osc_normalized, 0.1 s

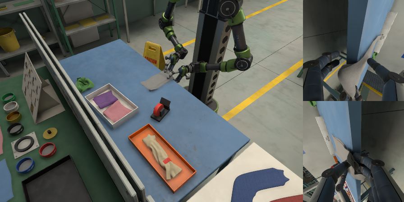R 331 -43 7, 84 25 -49, -50 0 -87, 0, tips 0 -7 147, 12 7 148, -12 6 148. L 357 45 -14, 84 -24 -48, 50 0 87, 67, tips 0 42 145, 12 -41 147, -12 -42 146. Base. Camera 1140 888 944, -40 -57 -72, -80 60 -3

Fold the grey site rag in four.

[0.000, 0.000, 0.000, 0.000, 0.000, 0.000, 0.99, 0.000, 0.000, 0.000, 0.000, 0.000, 0.000, 0.000, 0.000, 0.000, 0.020, -0.002, 0.004, 0.000, 0.000, 0.000, -0.05, 0.000, -0.007, 0.000, 0.000, 0.011, 0.000, 0.000, 0.011, 0.000, 0.000, 0.000, 0.000]
